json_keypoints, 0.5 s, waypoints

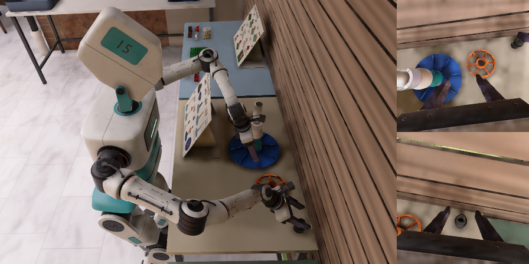R 734 -151 93, 70 10 -71, 14 -99 0, 76. L 545 125 155, 34 5 -94, 14 -99 -1, 80. Base. Camera 446 -817 1212, -11 70 -71, 99 11 -5
{"right": {"points": [650.0, -163.0, 177.8, 727.5, -103.7, 93.1, 741.0, -198.4, 93.1]}, "left": {"points": [504.9, 118.8, 267.5, 552.5, 75.6, 154.4, 538.4, 175.1, 155.1]}, "base": [0.0, 0.0, 0.000]}

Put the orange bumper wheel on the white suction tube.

{"right": {"points": [649.9, -162.9, 178.0, 727.3, -103.5, 93.4, 740.9, -198.2, 93.4]}, "left": {"points": [591.2, 32.8, 176.7, 639.1, -11.3, 64.1, 625.0, 88.1, 63.9]}}
